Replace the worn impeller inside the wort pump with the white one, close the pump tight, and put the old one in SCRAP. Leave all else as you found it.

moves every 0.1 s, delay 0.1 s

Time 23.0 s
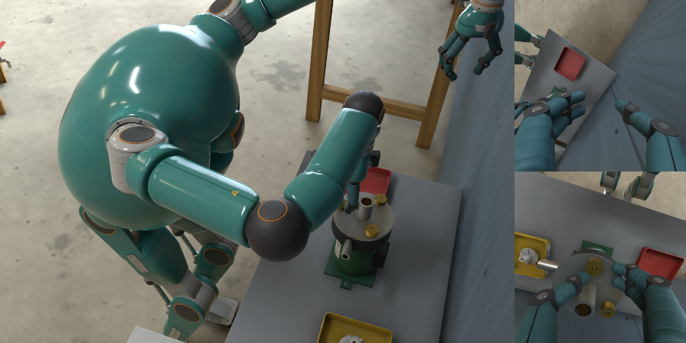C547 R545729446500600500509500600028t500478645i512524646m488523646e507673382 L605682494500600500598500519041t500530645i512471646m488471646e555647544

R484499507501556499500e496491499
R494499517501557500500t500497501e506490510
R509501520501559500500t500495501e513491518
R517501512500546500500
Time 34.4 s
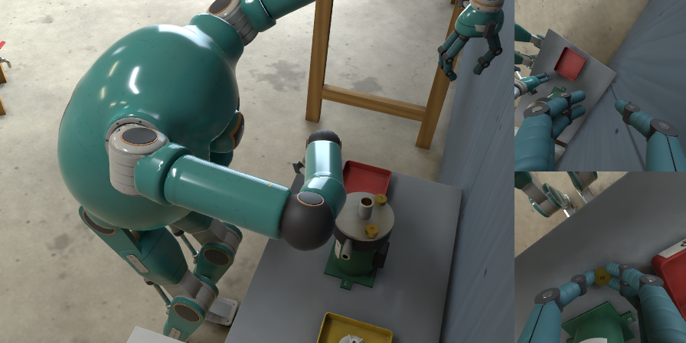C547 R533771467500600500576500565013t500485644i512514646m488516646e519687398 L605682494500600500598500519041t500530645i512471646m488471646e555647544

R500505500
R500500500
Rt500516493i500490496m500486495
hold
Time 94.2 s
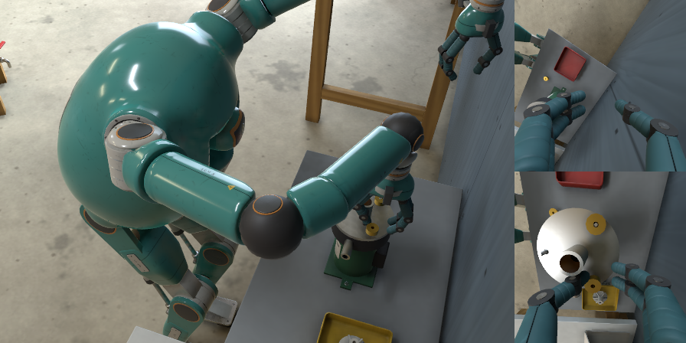C547 R560728431499600500598501479032t500475646i512524647m488524647e505670381 L605682494500600500598500519041t500530645i512471646m488471646e554645545

R498500496499443500500
R503500497500440500500t500505499e500503499
R506500502500439500500
R508500508500443500500t500508498
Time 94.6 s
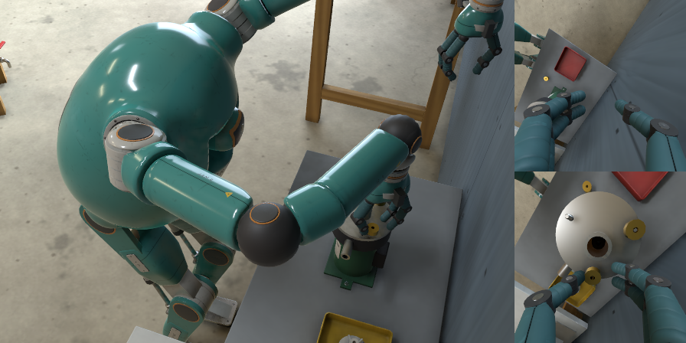C547 R559728430500600500586501551037t500470646i512524647m488524647e504672380 L605682494500600500598500519041t500530645i512471646m488471646e554645544

R509501505500462500500t500510498 L501500501
R508500498500487500500t500511498
R497500490500518500500t500509498
R485499485500544499500t500505499e485493486
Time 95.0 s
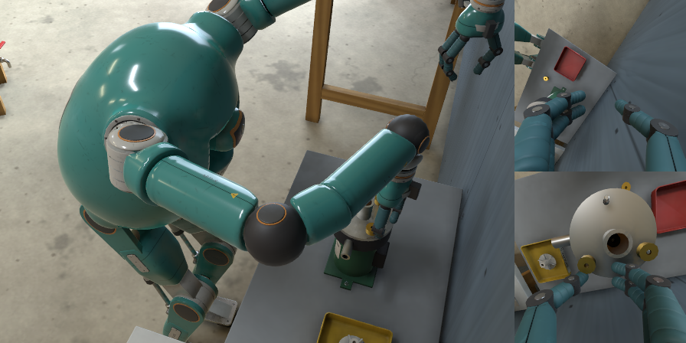C547 R562728430500600500548501588030t500476645i512524647m488524647e506674381 L605682494500600500598500519041t500530645i512471646m488471646e554645544

R481500494501555499500t500501500e486491488
R483500509501556499500t500498501e495493497
R496500517500557500500t500496501e505493507
R512499515500557500500t500496501
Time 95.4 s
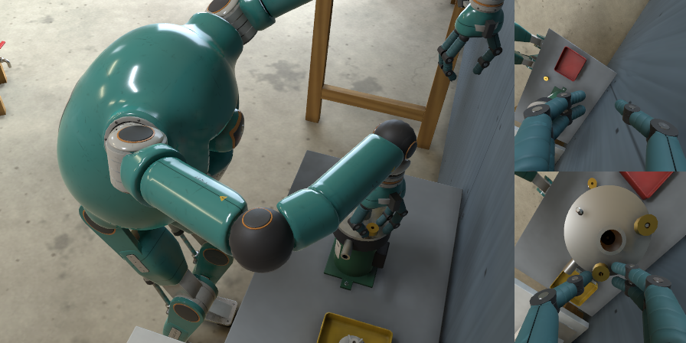C547 R555728428500600500595500533027t500480645i512524647m488524647e501671377 L605682494500600500598500519041t500530645i512471646m488471646e554646544

R515500505500539500500
R510500494t500498500
R502500492500483500500
R496500495500457500500
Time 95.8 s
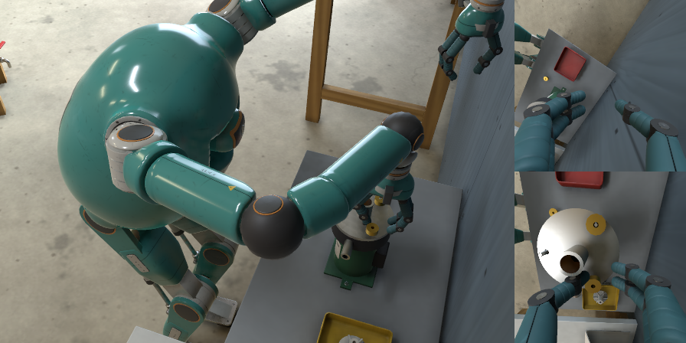C547 R560728431499600500597500477032t500475646i512524647m488524647e505670381 L605682494500600500598500519041t500530645i512471646m488471646e554646544

R497500495500444500500e496503495
R502500493499440500500t500503500e499504498
R507500498500440500500t500506499e504504503
R509501505500442500500t500509498
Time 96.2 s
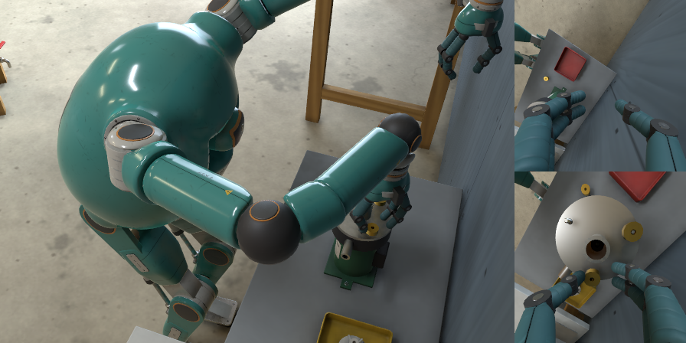C547 R558728431500600500587500549038t500469647i512524647m488524647e504672380 L605681494500600500598500519041t500530645i512471646m488471646e554645544

R510500505500459500500t500510498
R510500499t500512497
R505500492500511499500t500513497
R498502486500534499500t500508498
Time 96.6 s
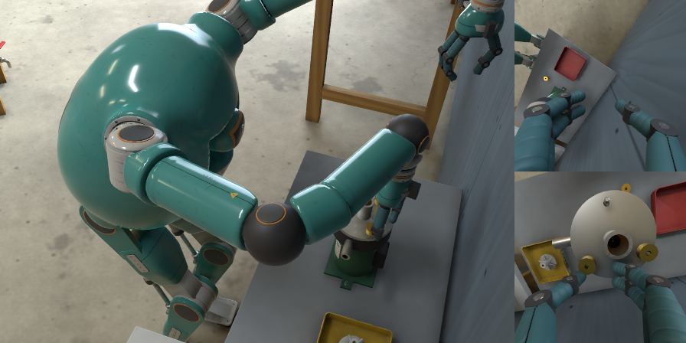C547 R562728430499600500547500588033t500474646i512524647m488524647e506674382 L605682494500600500598500519041t500530645i512471646m488471646e554645544

R491502486500545499500t500502500e489494490
R488501490500547500500t500496501
R487499496500547500500t500494502
R487500501500548500500t500495501
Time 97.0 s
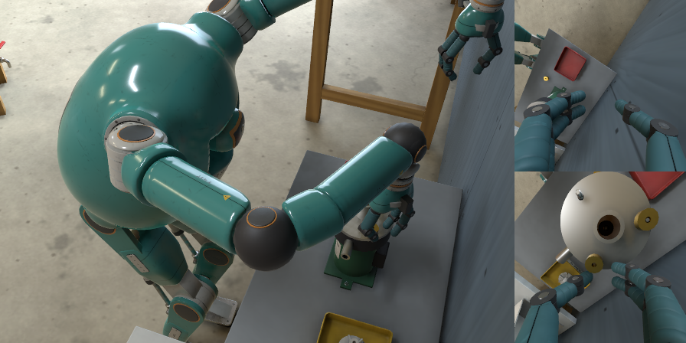C547 R559729425500600500589500546027t500480644i512524647m488524647e502672378 L605682494500600500598500519041t500530645i512471646m488471646e554645544

R490500505500548499500e496494498
R494500508500549499500e498491501
R499499509500547500500
R502500508501546500500
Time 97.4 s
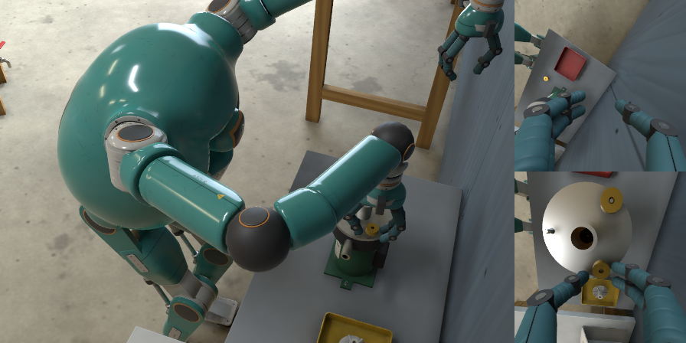C547 R555729427500600499597500476031t500475645i512524647m488524647e500669377 L605682494500600500598500519041t500530645i512471646m488471646e554645544

R503501505501532500500
R502500501500513499500
R500500500
R499500500500500500500
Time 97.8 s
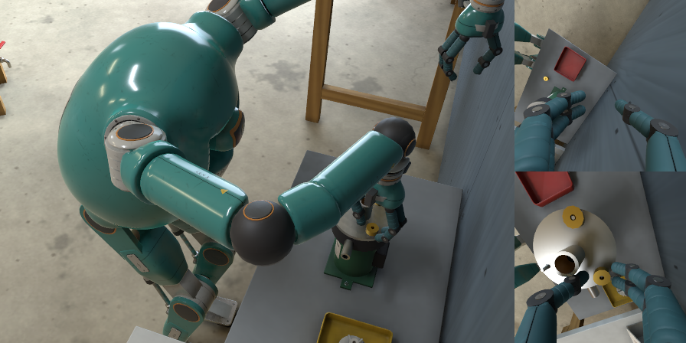C547 R556729429500600500576500435032t500475645i512524647m488524647e501669378 L605682494500600500598500519041t500530645i512471646m488471646e554645544

Rt500502500i500497500m500498500
Rt500511500i500488500m500489500
Rt500512500m500488500
R499500500t500504499i500496499m500496499
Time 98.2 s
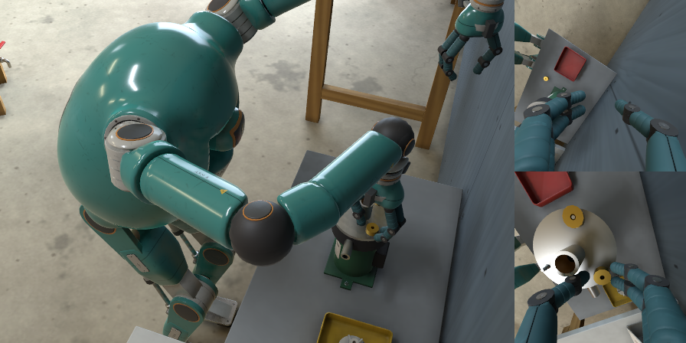C547 R555729429500600500576500435025t500478645i512520647m488521647e501669378 L605682494500600500598500519041t500530645i512471646m488471646e554645544

Rt500509495i500493496m500493496
Rt500516492i500488494m500487494
Rt500519490i500484493m500483493
Rt500518491
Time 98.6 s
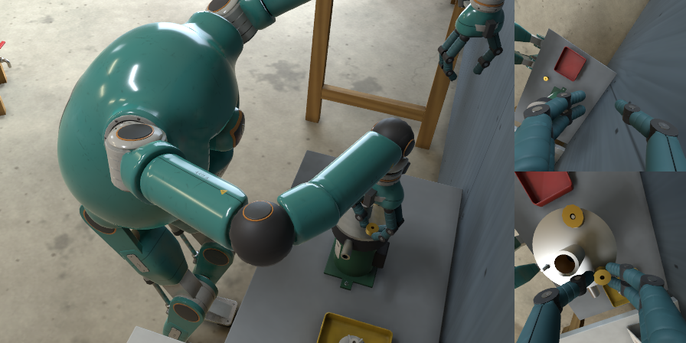C547 R555729429500600500576500435014t500485644i512515646m488517646e501669378 L605682494500600500598500519041t500530645i512471646m488471646e554645544

R500499500500499500500t500519491i500483493m500483493
R500498500500483500500
R499498500500462500500
R499499500500451501500e500503499
R499499498499449501500
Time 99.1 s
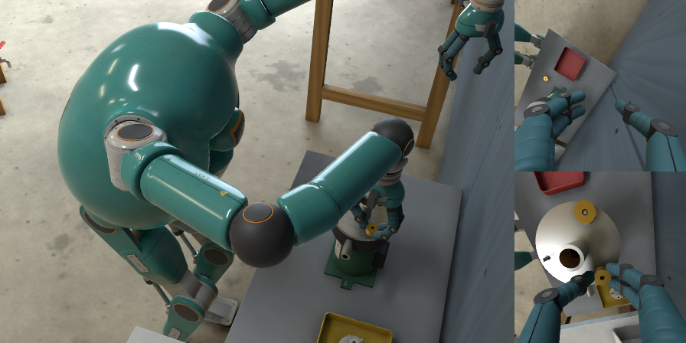C547 R555729429500600500591500458014t500485644i512515646m488517646e501670378 L605682494500600500598500519041t500530645i512471646m488471646e554645544

R500499499500448500500
R500499501500448501500m500487495e500503499
R500499502500447501500
R500500501500502500500t500519491i500477491m500492497
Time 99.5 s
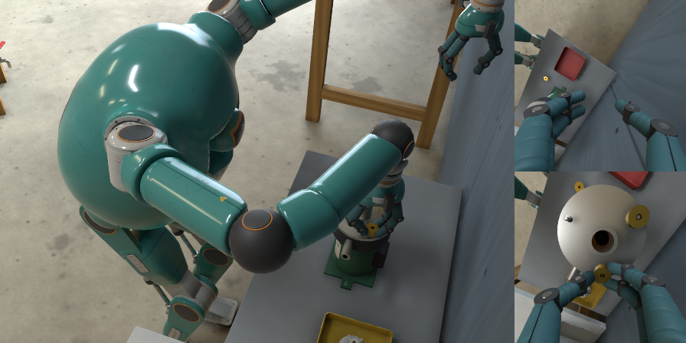C547 R555729427500600499595500532012t500486644i512518646m488510644e501671377 L605682494500600500598500518041t500530645i512471646m488471646e554645544

Ri500475490m500496498
hold
hold
hold
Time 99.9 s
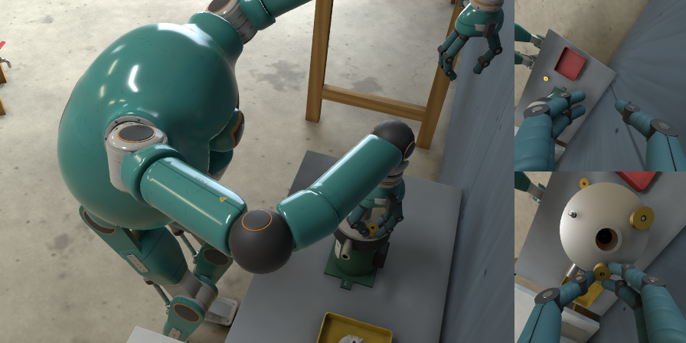C547 R555729427500600499595500530010t500486644i512518646m488509644e501672377 L605681494500600500598500519041t500530645i512471646m488471646e554646544

hold
R500500501
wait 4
R500500500500500500500
hold
hold
Rt500519491m500497499
R500500501t500512495i500485495m500498499
R499500502500501500500t500502499i500497499m500499500
Rt500499500i500501500m500501500
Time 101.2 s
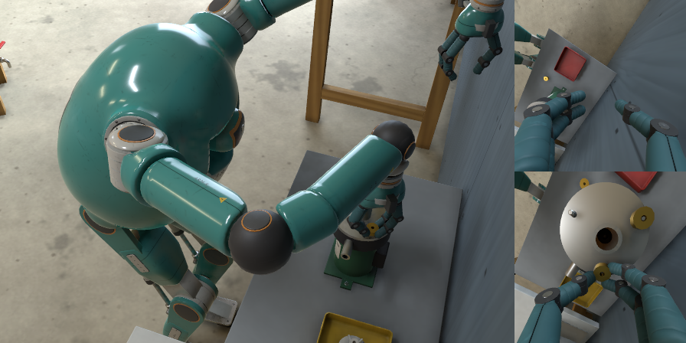C547 R555729427500600499595500530010t500486644i512518646m488509644e501672377 L605682494500600500598500519041t500530645i512471646m488471646e554646544

Rt500497500i500502500m500502500
Rt500497500i500503500m500504500
Rt500494500i500505500m500509500
R500499503t500494501i500505500m500513502
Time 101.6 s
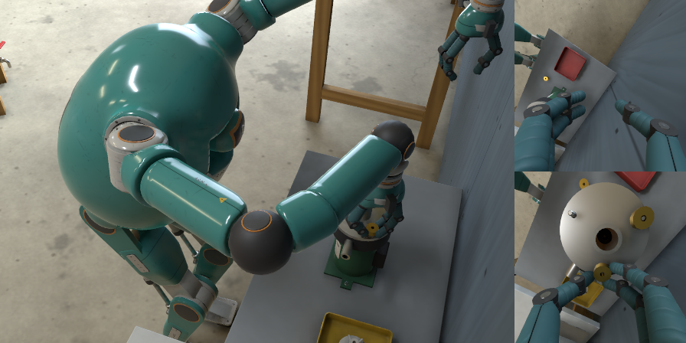C547 R555729427500600499595500530016t500483644i512521647m488510644e501672377 L605682494500600500598500519041t500530645i512471646m488471646e554646544

R500497505t500495501i500502500m500514502
R501496505t500497501i500499500m500511502
Rt500498501m500503501
hold
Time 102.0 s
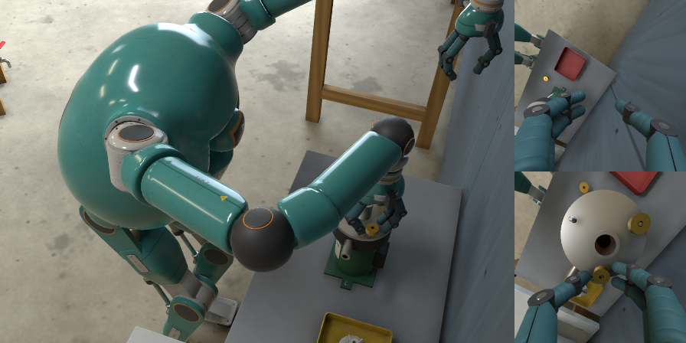C547 R555728429500600499595500530030t500477645i512525647m488525646e502671377 L605682494500600500598500519041t500530645i512471646m488471646e554646544

Rt500499500m500498500
Rm500498500
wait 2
R499501500t500506500i500493500m500494500
R498503500t500507500i500494500m500494500
R499503499t500508498i500494498m500494498
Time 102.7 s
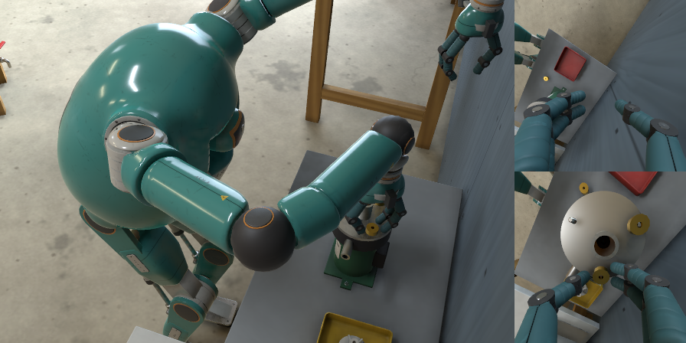C547 R555728429500600499595500530025t500478645i512521647m488521647e502671377 L605682494500600500598500519041t500530645i512471646m488471646e554646544

R500502499t500504500i500495500m500496500
R500501500t500499500i500496500m500501500
Rt500503499i500498499m500497499
Rt500513495i500492497m500490497
Rt500518492i500489495m500487495
R500500500501496500500t500514494i500490496m500489496
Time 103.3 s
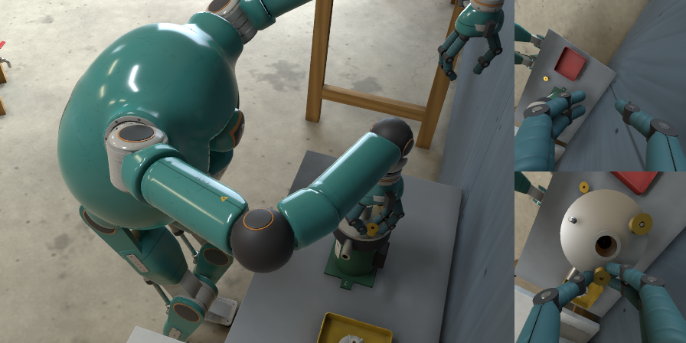C547 R555729429500600499595500530016t500484645i512515646m488517646e502672377 L605682494500600500598500519041t500530645i512471646m488471646e554646544

R500500500500484501500t500515494i500490496m500488496
R500500499500474501500m500487496
R501500500500470500500t500515494
R500499500500474500500t500517492i500489496m500486495
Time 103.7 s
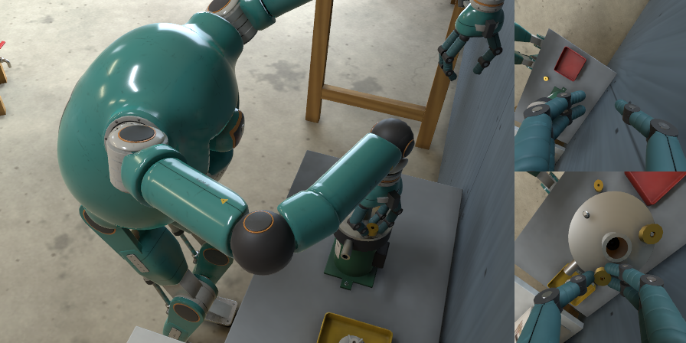C547 R555729428500600500584500554014t500485644i512514645m488516646e502673377 L605682494500600500598500519041t500530645i512471646m488471646e554646544

R500496501500486500500t500519491i500486495m500486495
R499494502t500520490i500485494m500486494
R499492502500499500500
R499490502
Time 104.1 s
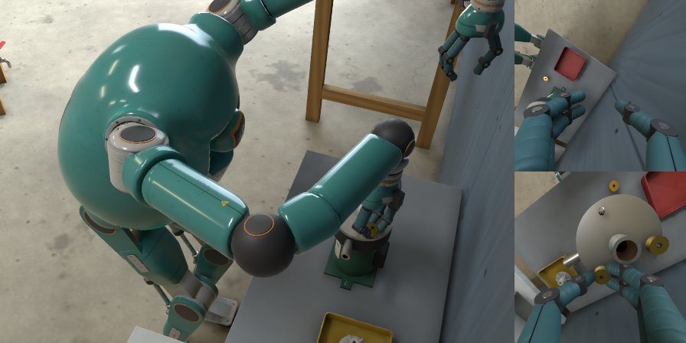C547 R555728428500600500573500568013t500485644i512515646m488515646e502674377 L605682494500600500598500519041t500530645i512471646m488471646e554646544

R499489502
R500495501
R501498500
hold
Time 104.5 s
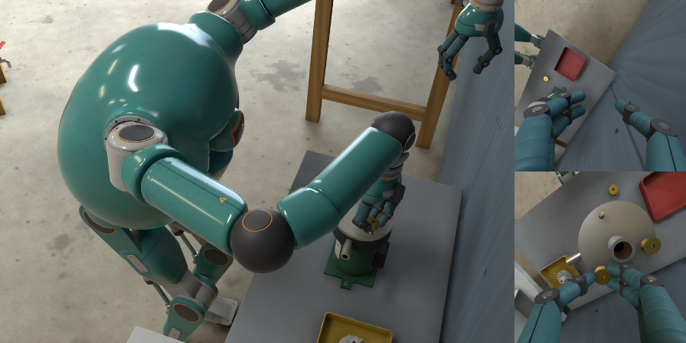C547 R555725429500600500573500569013t500486644i512515646m488515646e502672377 L605682494500600500598500519041t500530645i512471646m488471646e554646544

hold
R500492500e500493502
R499483501e499490502
R491476507500498500500e497488501
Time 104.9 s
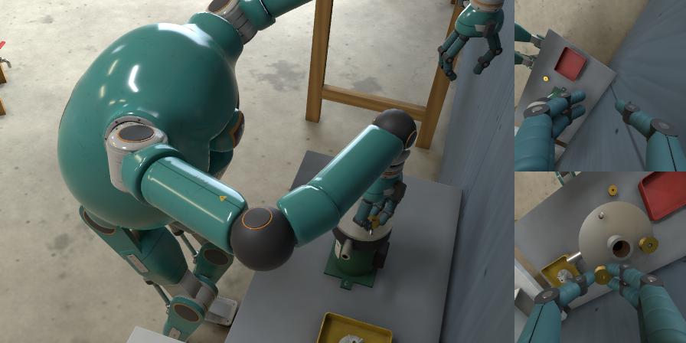C547 R555723429500600500573500569013t500486644i512515646m488515646e502671377 L605682494500600500598500519041t500530645i512471646m488471646e554646544

R482475515500497500500e497486501
R472483524500495500500e497488502
R465494530500493500500e499493502
R462500533500492500500e501493504
